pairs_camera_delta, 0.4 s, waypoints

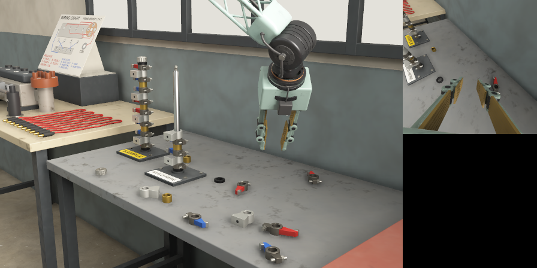R 200 18 1370, -1 65 76, 100 2 0, 46. Camera 1227, -1 -97 -26

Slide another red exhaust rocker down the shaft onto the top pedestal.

position x=+116 y=+62 z=+29 rotation rx=+0.2 ry=+19.8 rz=+3.6
